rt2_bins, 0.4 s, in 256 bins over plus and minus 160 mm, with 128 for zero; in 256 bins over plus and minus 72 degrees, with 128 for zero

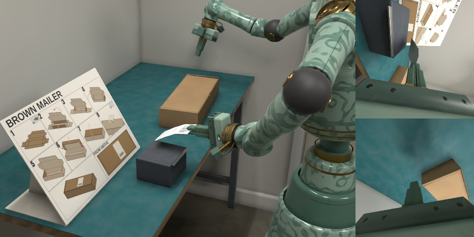R 600 -400 150, 26 27 -93, -91 38 -14, 0. L 417 310 139, 93 -32 -17, 16 -6 98, 0. Base. Camera 125 1339 688, 28 -86 -43, -95 -31 1

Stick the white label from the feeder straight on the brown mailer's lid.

0 128 129 128 128 128 128 255 144 36 127 128 128 131 255 128 128 128
